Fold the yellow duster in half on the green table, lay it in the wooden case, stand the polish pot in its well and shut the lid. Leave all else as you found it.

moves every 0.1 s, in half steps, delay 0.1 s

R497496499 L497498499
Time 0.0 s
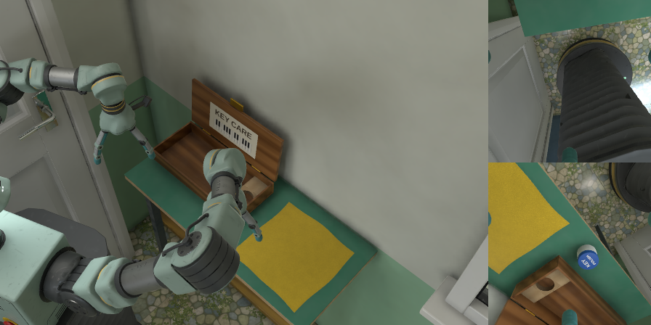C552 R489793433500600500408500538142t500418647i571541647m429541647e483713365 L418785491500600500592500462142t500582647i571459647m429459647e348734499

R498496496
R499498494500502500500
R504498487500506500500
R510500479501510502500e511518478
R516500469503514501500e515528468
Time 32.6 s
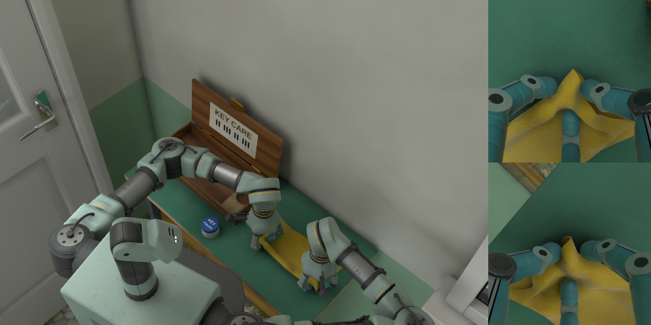C552 R547842420500600500412501547027t500486647i517509647m473515646e587789363 L512842453500600500447500585024t500518647i519491647m481491646e448787482

R497502513t500506500i494498500 L507504501t500495500i494502500m504501501
R499504512t500505500i493498499 L507504501t500495500i493502499m505501500
R500504513t500506500i493498499 L507504501t500494500i493502499m505501500
R499502512t500506499i493498499 L508504503t500494500i492502499m505502500
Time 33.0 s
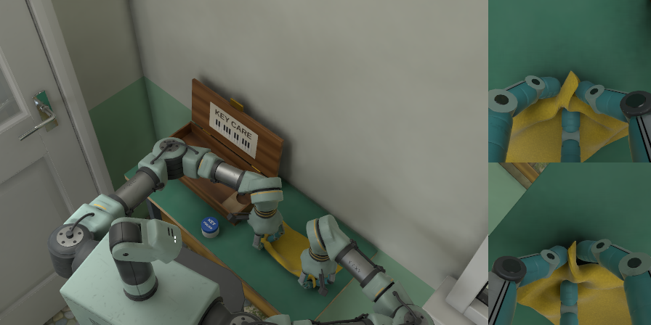C552 R547842421500600500412500547020t500491647i513506647m473516646e587789365 L513842453500600500447500585016t500514647i516492648m486493646e449787482

R497502513t500506500i494498500 L507504501t500493499i493503499m505502500
R497502513t500501499i494497499 L507504501t500499499i493503499m505502500
R497504511i493497499 L507506501t500497498i496501498m502500499
Rt500508496i491496495m506497499 Lt500491496i489504495m508503496
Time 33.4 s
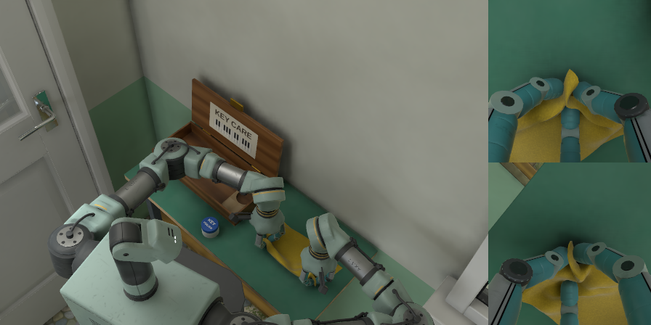C552 R546842422500600499412501547020t500492648i512504648m471516646e586789366 L514842453500600500447500585012t500513648i515494648m488494647e450787481

Rt500514493i485494491m513493496 Lt500486494i483507491m513507493
R500504504t500518491i480491487m517491493 Lt500483492i479509488m517509490
Rm513492495
Rm508495497
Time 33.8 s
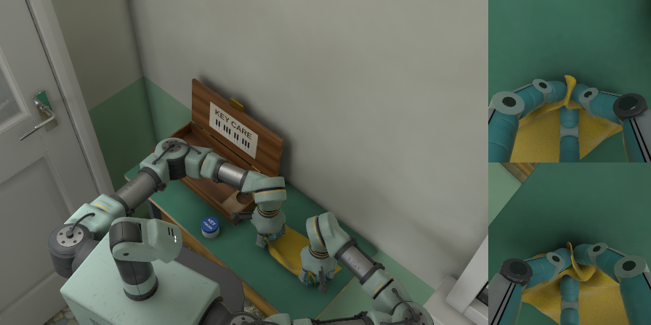C552 R547842423500600499412500547008t500495647i511507647m484509642e586789366 L515842453500600501447499585005t500509647i511495646m491494645e451786481

hold
Rt500515492
Ri480488488
hold
R499498503 L499500498
R500490504 L502494499
R501476506 L503478501i483508490
R502458508t500515492 L504460503497502499500
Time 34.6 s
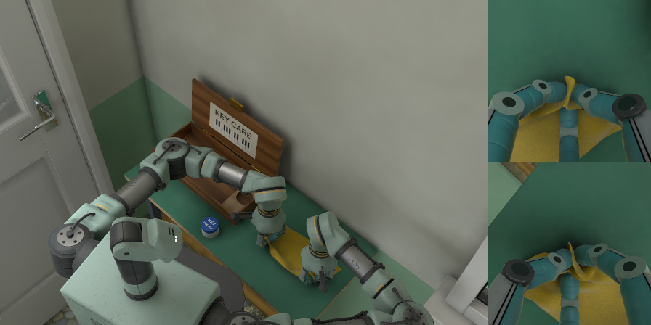C552 R547841424500600500412500547007t500496647i510508647m485509642e586789366 L515841453500600501447499585004t500508647i511495646m492494645e451786481

R503436510 L504436507
R502418512m504498498 L504416512
R499402521503500501500i479486487 L501402520
R495392530t500515491 L496392527500502500500
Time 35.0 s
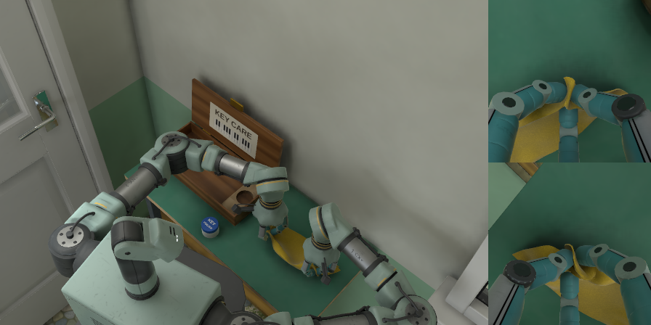C552 R548831426500600500412500547006t500497647i510508648m485508642e587783369 L516831455500600500447500585004t500508647i510495646m492494645e451778482

R486384539 L488384538
R477380550 L478380550
R464384561 L466384560
R451398570 L453398570
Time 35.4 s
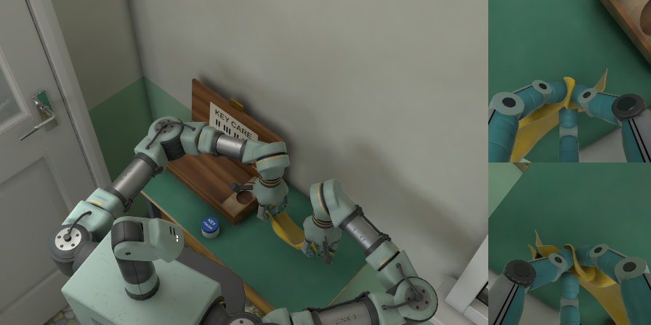C552 R546813433500600501412499547006t500497647i510508648m486508642e585772378 L514813462500600500448500585004t500508647i510495646m492494645e448764483

R438422580501502497500 L438422580501500497500
R423446590503502496500 L423448591503500496500
R412468600504502495500 L412470600504500495500
R403484604504500495500 L403484604504500495500
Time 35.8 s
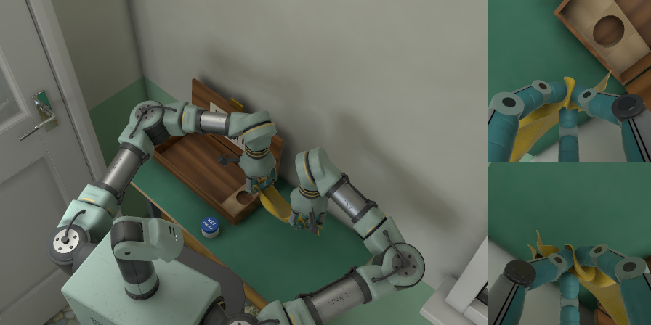C552 R535803446501600502412500548006t500497647i510508648m486508642e578764394 L504803476502600501448500585004t500508647i510495646m492494645e435757488

R398492607506500495500 L398490607504500495500
R398496607506500495500 L396494608505500497500e388508527
R396496608506500495500 L396494608507500496500e391506520
R396496608507500496500 L396496608
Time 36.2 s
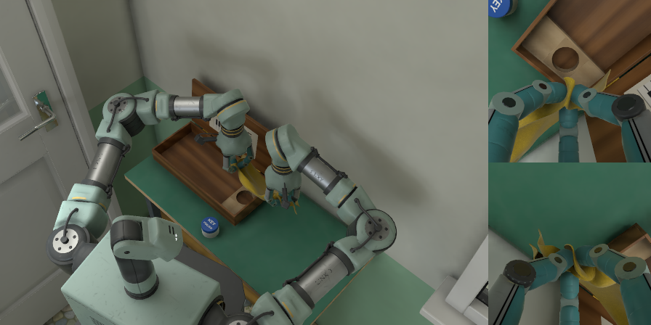C552 R522802461504600503412502548006t500497647i510508648m486508642e568762408 L491802491504600503448500585004t500508647i510495646m492494645e422756492

R398496607507500496500 L398498607507500496500
R401498605507500496500 L400498606506500495500
R406502605508500494500 L406502605508500494500
R413508601510500493500 L412506604508500494500
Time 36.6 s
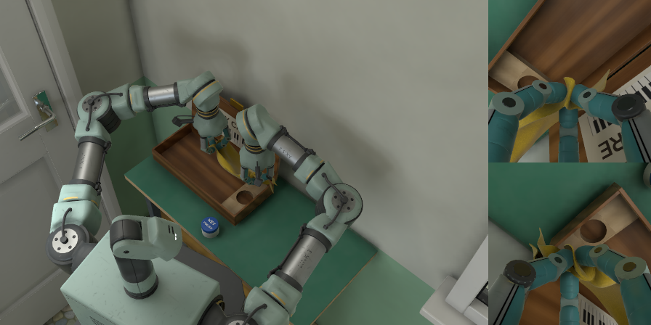C552 R505802481506600507412502548006t500497647i510508648m486508642e547760427 L473802510507600506448498586004t500508647i510495646m492494645e401757494

R422516601511500490500 L422514601510500493500
R432522598512500489500 L430522599512500489500
R442526593514500488500 L441526594514500488500
R450526582514500488500 L449524585514500488500
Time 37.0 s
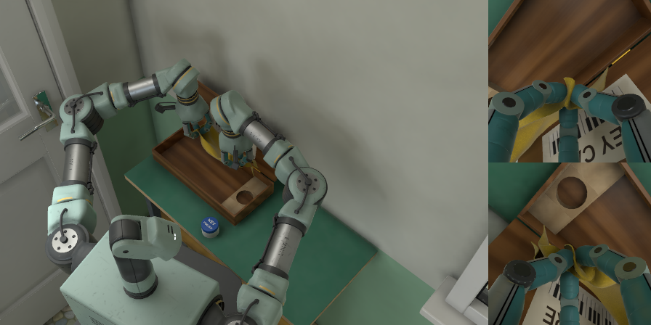C552 R493805498512599512412505548006t500497647i510508648m486508642e529760436 L462805527512599511448497585004t500508647i510495646m492494645e391761494

R461522568513500491500m504498498 L461520568512500492500
R471516549510500493500 L471514549508500494500
R483508532 L480508531507500496500
R492502515505500497500
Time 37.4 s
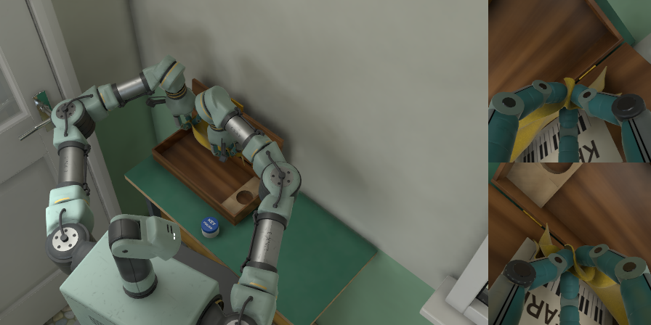C552 R488808507516597516413506548006t500497647i510508648m486508642e520761439 L457808536516597516448495585004t500508647i510495646m492494645e387763494

R497500504 L496500505
hold
hold
L501496497
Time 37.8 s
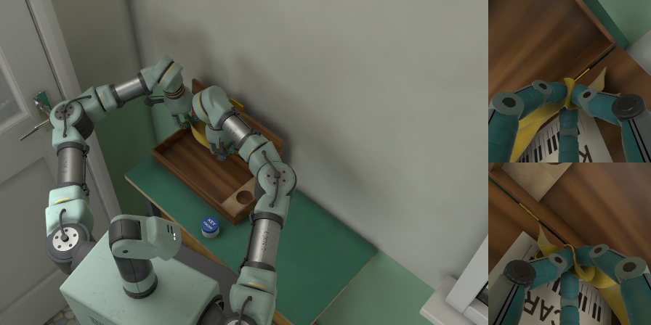C552 R488809508517597518413506549006t500497647i510508648m486508642e517762440 L456809538517597517448494585004t500508647i510495646m492494645e386764494

hold
L501496497
hold
R503496494 L504496495
L506494495
hold
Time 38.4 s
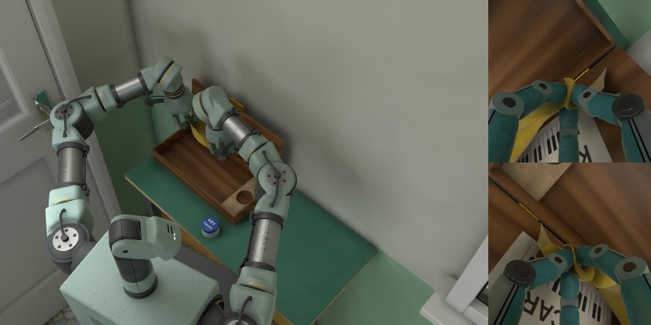C552 R488809508517597518413506549006t500497647i510508648m486508642e518762440 L456809538517597517448494585004t500508647i510495646m492494645e386764494

hold
R503498496
hold
L501498497499500498500
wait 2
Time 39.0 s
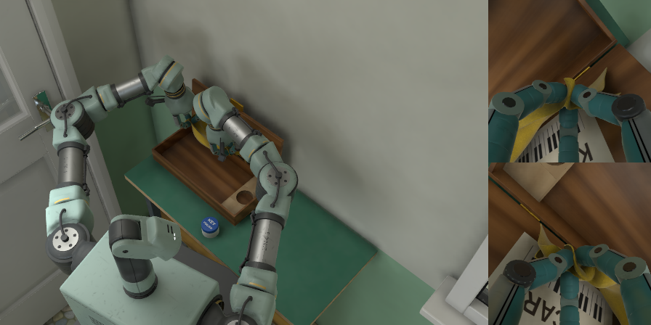C552 R488809508517597518413506549006t500497647i510508648m486508642e518762440 L457809538517597517448494585004t500508647i510495646m492494645e386764494

hold
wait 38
R504504500 L503504501
R509514504502500499500 L508514507502500499500
R518532513503500496500 L517532516505500497500
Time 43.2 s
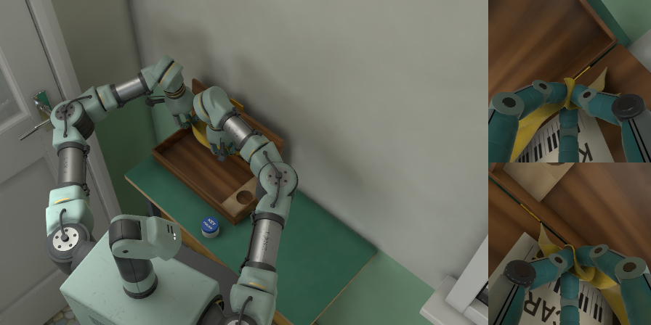C552 R488809508517597518413506549006t500497647i510509648m486508642e518762440 L457809538517597517448495585004t500508647i510495646m492494645e387765494

R523548518504500495500 L522548520505498497500
R517562511502500499500 L514562513
R504570498499500503500 L503568501498498501500
R487570480491500509500 L485572483492500506500
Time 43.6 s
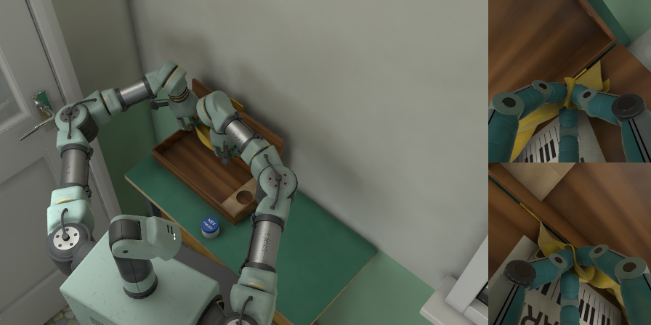C552 R491815511518596519413507549006t500497647i510509648m486508642e518766440 L459815541518596519447494585004t500508647i510495646m492494645e388769494

R470570464487500514500 L471572466487500514500
R460568453481500519500 L461568455482500518500
R458566450479500520500 L458566450479500520500
R463560454479500520500 L461560455479500520500
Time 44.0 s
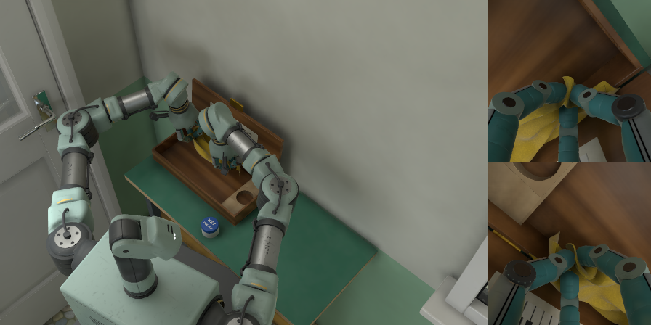C552 R487827507513598514412505548006t500497647i510509648m486508642e519774440 L456827537513598513448495585004t500508647i510495646m492494645e387774494

R468554460481500519500 L466554461481500519500
R475542470485500515500 L475540470483500515500
R483528480489500510500 L484528479488500511500
R491516487494500505500 L491514487
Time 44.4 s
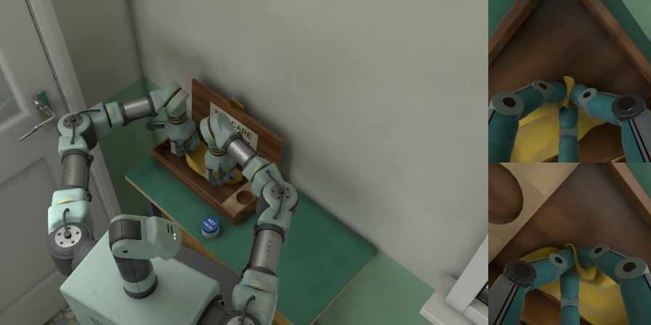C552 R482836501502600503412501548006t500497647i510509648m486508642e519781440 L450836531503600503448499585004t500508647i510495646m492494645e387776494

L496506493
hold
hold
hold
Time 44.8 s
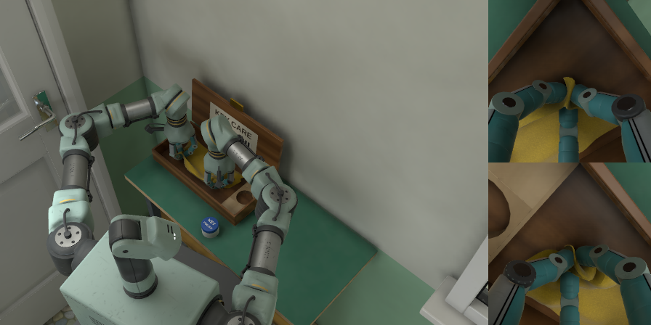C552 R480839500500600500412500548006t500497647i510509648m486508642e518783440 L449839530500600499448501585004t500508647i510495646m492494645e387777494

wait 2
R502496495t500514492 L499496498m513509491
R503496494t500503496i489491492m498501500 L498496501t500495496i491504494m506505495
R506496495t500480501i510503499m487508504 L496496502t500512499i506496499m491496499
R506494495t500465500i525512499m478513504 L496494502t500524500i518489501m480490501
R506484495t500461500i529516500m479512504 L498484501t500526501i521487502m478488502
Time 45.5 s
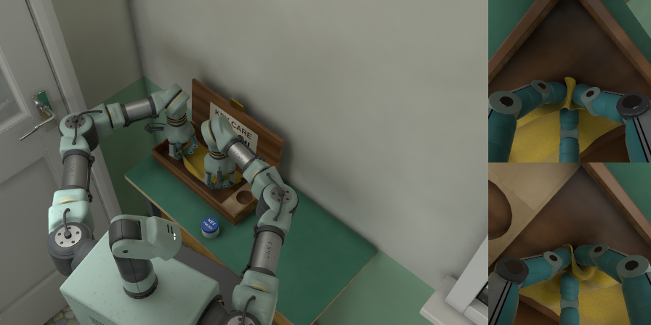C552 R481839499500600500412500548018t500487647i513508646m479512644e519783440 L448839530501600499448501585011t500514646i512494645m489493644e387777494

R504468495t500475499i521512500 L500470500i516490502
R504440498t500490499 L502446499t500506500i507495500m493496501
R503418496501498502500t500498500 L503424501i502499500
R501412479500496500500 L504408500
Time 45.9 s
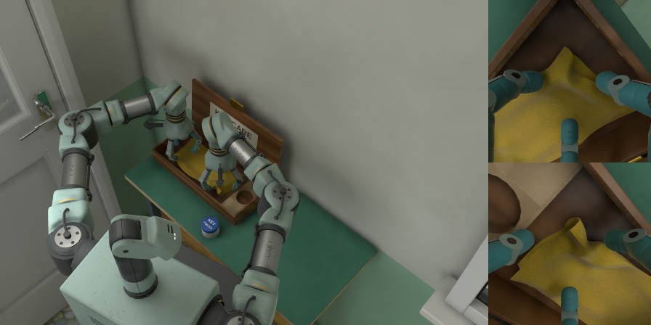C552 R481833499500600500412500548071t500456646i538522647m463522647e520780440 L448834531501600499448501585054t500535647i530482647m470483647e387775494

R495420455500494500500 L504404500
R488446421500490500500 L504418498
R482468392500486500500 L502436499
R479488369500482500500 L501460497
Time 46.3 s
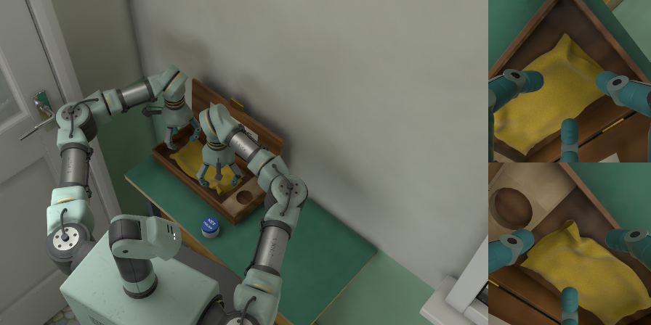C552 R480822490500600501410500544072t500456647i538522647m462522647e527773438 L449820531501600500448501585054t500535647i531483647m470483647e388765494

R477498359498482501500
R477506363498482501500
R479516376498484501500
R485530406498488501500
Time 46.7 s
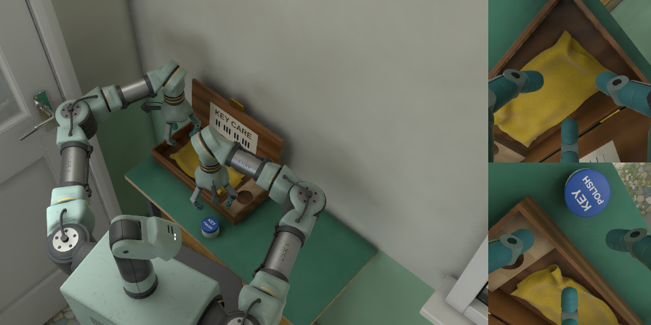C552 R476822470500600501406500535072t500456647i538522647m462522647e536776434 L449817531501600499448501585054t500535647i531483647m470483647e389764494

R489540436498492501500
R495542464
R498536483
hold
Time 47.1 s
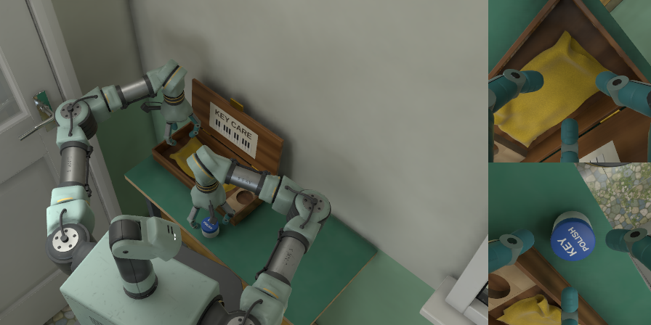C552 R474829462500600500405500532072t500456647i538522647m462522647e538782433 L449817531501600499448501585054t500535647i531483647m470483647e389764494

R500510496
hold
hold
hold
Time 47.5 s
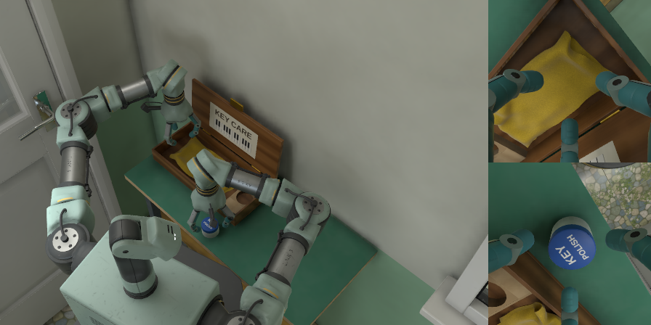C552 R474830462499600500405500532072t500456647i538522647m462522647e538783433 L449817531501600499448501585054t500535647i531483647m470483647e389764494

R499518498t500504500i497498500m504498500
R496534497t500512500i490494500m510494500
R496538497t500512500i490494500m510494500
R498528496t500512500i490494500m511494500
Rt500501500i496497500m503498500
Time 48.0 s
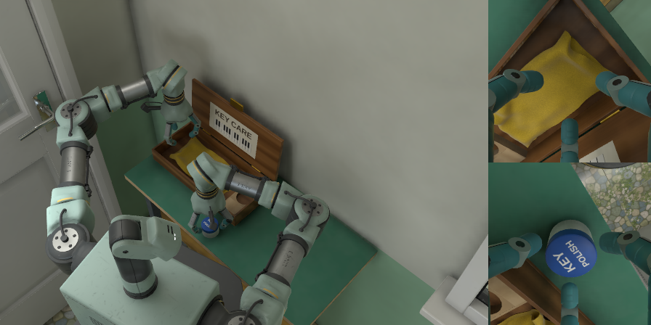C552 R474835462499600500405500532052t500467647i530517647m471517647e537786433 L449817531501600499448501585054t500535647i531483647m470483647e389764494

Rt500505498i494497498m506497498
Rt500509497i489494496m511494496
Rt500514495i483490493m517491493
Rt500513496
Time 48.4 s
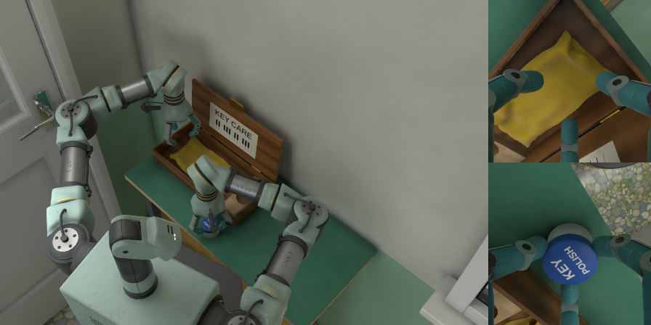C552 R474836462499600500405499532043t500471646i526515646m475515646e537787433 L449817531501600499448501585054t500535647i531483647m470483647e389764494

hold
Rm515491494
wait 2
R499488498
R499476498
R501454497500498500500
R503438501500496500500
R512426510500490500500
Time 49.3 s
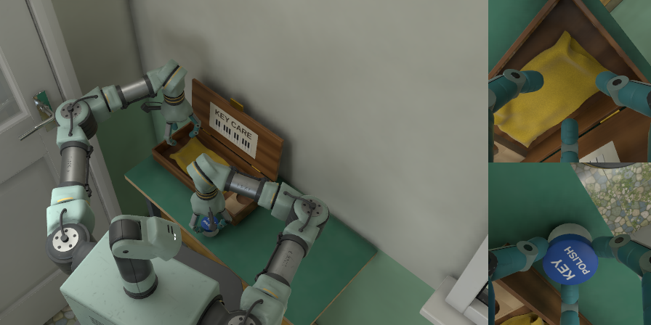C552 R474834462499600500405500532043t500471646i526515646m475515646e537785433 L449817531500600499448501585054t500535647i531483647m470483647e389764494

R525428523500484500500
R543440543500472500500
R558456560500460500500
R573474575502450499500
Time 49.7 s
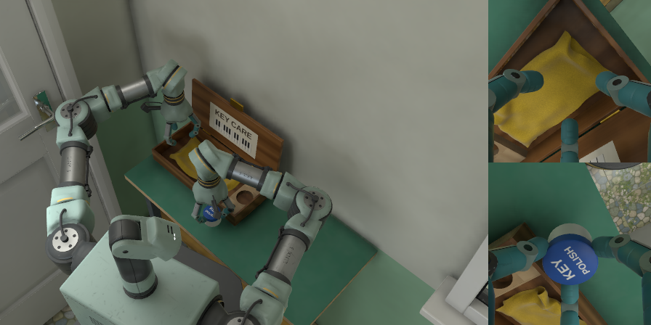C552 R477823465500600500403500524043t500471646i526515646m475515646e538776433 L449817531501600500448501585054t500535647i531483647m470483647e389764494

R582484584502444499500
R583494586502444499500
R578498581502446499500
R567506569502454499500
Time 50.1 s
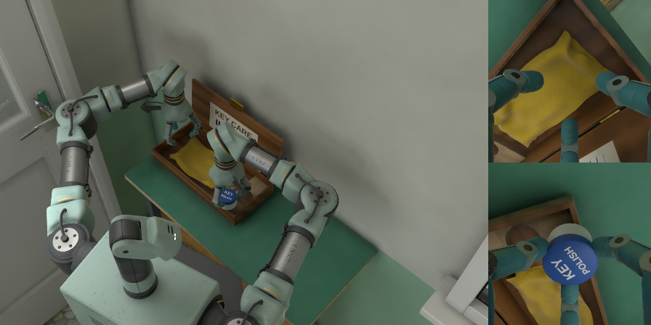C552 R488820477500600499400500497043t500471646i526515646m475515646e541769432 L449817531500600499448501585054t500535647i531483647m470483647e389764494

R553510554503462501500
R534512534503474501500
R520512517
R510508506
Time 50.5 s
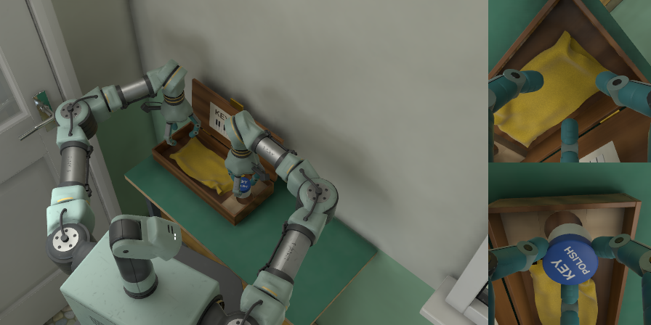C552 R498822488500600500404500473043t500471646i526515646m475515646e541767432 L449817531501600499448501585054t500535647i531483647m470483647e389764494

hold
hold
hold
hold
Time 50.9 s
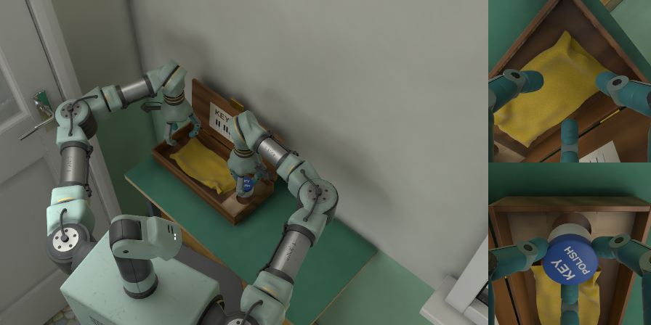C552 R499823489500600500404500472043t500471646i526515646m475515646e541768431 L449817531501600499448501585054t500535647i531483647m470483647e389764494

R499510494
R498522492
R498534492
R499536494e497534504
R500534496e497532504
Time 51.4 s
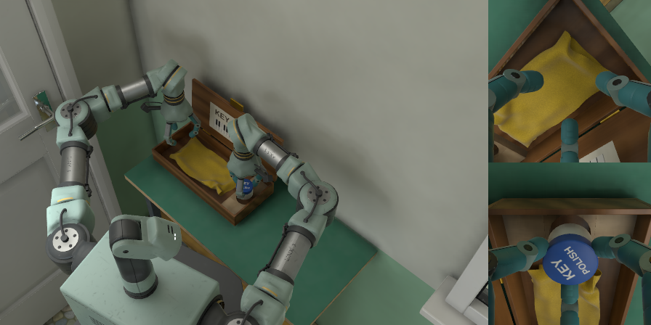C552 R498827488500600500404500472043t500471646i526515646m475515646e542771431 L449817531501600499448501585054t500535647i531483647m470483647e389764494

R500528496e496532502
R501522497500500500500e496520502 L501496497
R501520497e495518503
R501516497e495514503
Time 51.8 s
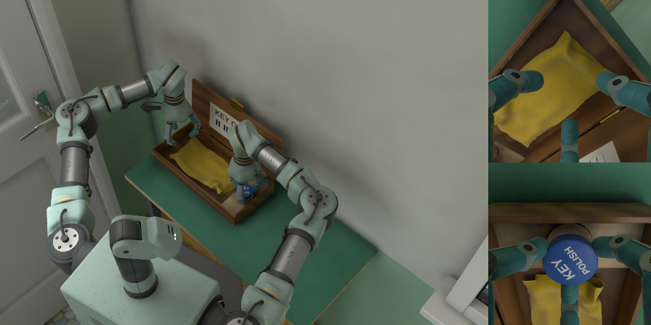C552 R498832488500600500404500472043t500471646i526515646m475515646e542775431 L449817531501600499448501585054t500535647i531483647m470483647e389764494

R501514497
hold
R500504496
hold
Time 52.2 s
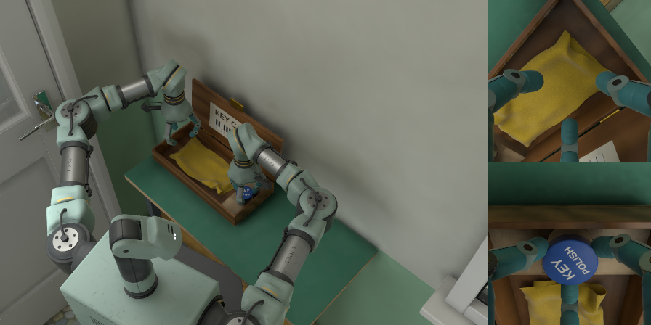C552 R498834488500600500404500472043t500471646i526515646m475515646e541776431 L449817531500600499448501585054t500535647i531483647m470483647e389764494

hold
hold
Rt500506498i492496497m508496497 L507488496502502499500t500503500i502498500m498498500
R501496497t500501500i500500501m501500500 L516476496505504497500
Rt500499500i501501500m499501500 L529454496511506494500
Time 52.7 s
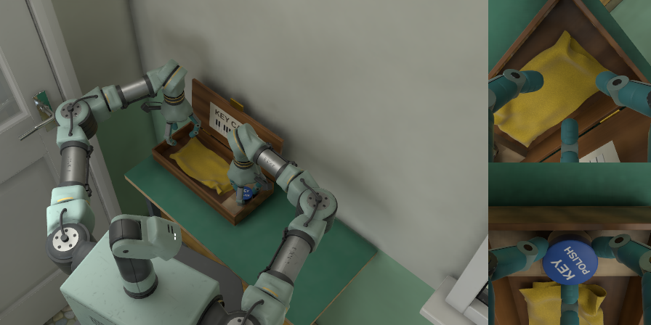C552 R498835488500600500404500472044t500470646i526516646m475515646e542776431 L449817531501600500448501585057t500536647i531482647m469482647e389763494

R501492497t500497500i502501500m498501500 L543434496515510490500
R501488497t500496500i503502500m497502500 L558412495519512488500m499500500
R501478497 L570398495521516484500
R500462496i502501500m497501500 L576390494523516484500
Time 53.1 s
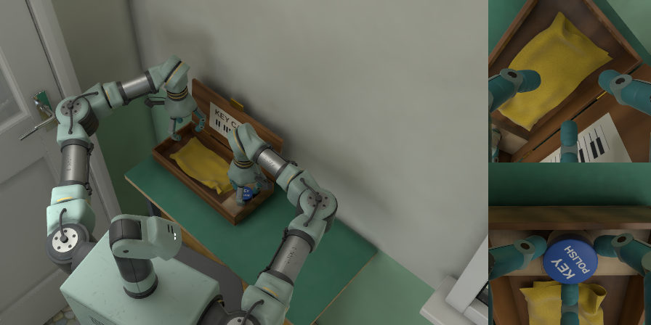C552 R498834488500600500404500472051t500467646i529517646m472517646e542775431 L456807531506600507452497588060t500538647i533481647m467481647e392758494

R502446495t500499500m498501500 L577390496525518483500
R507434483500502500500t500499500 L580398499525516483500
R514430470500506500500t500499500 L582408502523516484500
R525436449500512500500m499500500 L587428507522516486500
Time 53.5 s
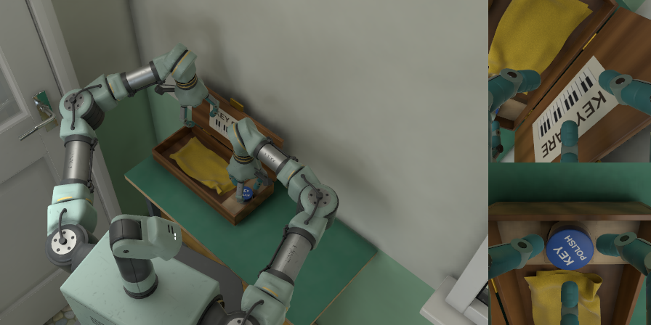C552 R499826487500600500404500472054t500465646i530518646m470518646e543769431 L468791532516597519460489591060t500538647i533481647m467481647e397751493

R535446428500518500500t500499500 L589444510520514487500
R547458408500524500500 L586460514519512488500
R552466396500528500500i501500500 L577472514517510489500
R552472396498528501500 L560482512513508491500
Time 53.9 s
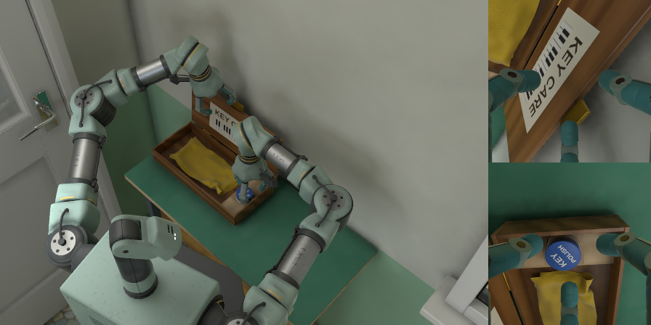C552 R503819478500600501402500480055t500464646i530518646m469518646e550766426 L480783534524594526465483592060t500538647i533481647m467481647e404749492

R545476405498524501500 L542488507510506493500
R535482423497518499500 L523492506
R523486445497514499500 L512494501
R515492468
